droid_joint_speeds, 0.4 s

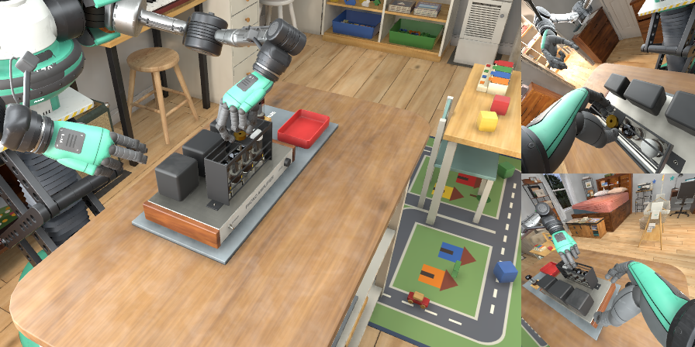R joints 61 60 -42 114 -85 56 -139, 489 -94 261, -21 68 -70, 96 30 0, 69, tips 15 5 124, 24 89 126, 6 89 125, -10 40 66, -22 39 59. L joints 79 31 -49 63 100 -105 -79, 551 167 190, 0 -1 -100, 38 93 -1, 33, tips 15 -23 124, 24 -71 125, 6 -71 125, -10 -41 66, -22 -39 60. Torso joints 241. Base. Camera 1110 -512 738, -48 64 -60, 81 59 0

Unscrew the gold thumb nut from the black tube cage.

[0.00, 0.00, 0.00, 0.00, 0.00, 0.00, 0.00, 0.28, 0.000, 0.000, 0.000, 0.000, 0.000, 0.000, 0.000, 0.000, 0.000, 0.000, 0.000, 0.000, 0.000, 0.000, 0.000, -0.02, 0.02, 0.01, 0.04, 0.00, 0.03, 0.05, 0.81, 0.000, -0.009, 0.000, 0.000, 0.009, 0.000, 0.000, 0.012, 0.000, 0.000, 0.000, 0.000, 0.000, 0.000, 0.000, 0.000, 0.000, 0.000, 0.000]
